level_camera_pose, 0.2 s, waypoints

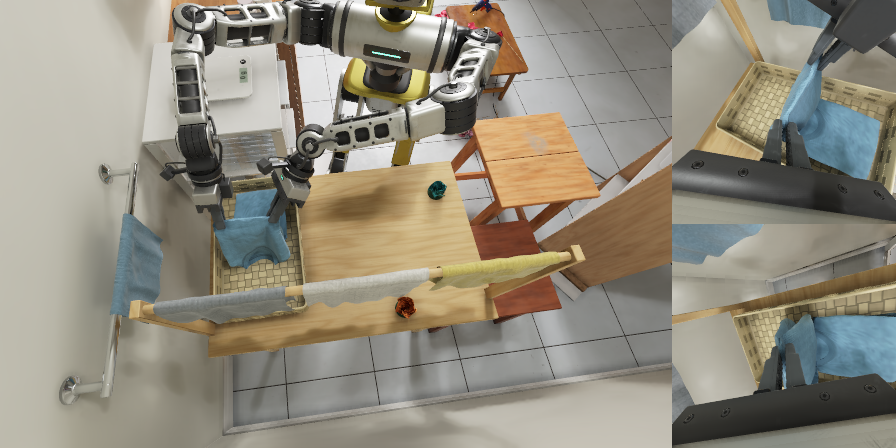R -272 721 308, 1 90 -44, -13 44 89, 7. L -148 718 324, -48 72 -50, -37 35 86, 7. Base. Camera 885, 0 92 39, 100 0 0
R432680327501590456487544589007 L463679331452572450463535586007 B500500500

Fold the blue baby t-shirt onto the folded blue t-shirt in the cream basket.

R431682332501590456487544589006 L462681336451572451463534586008
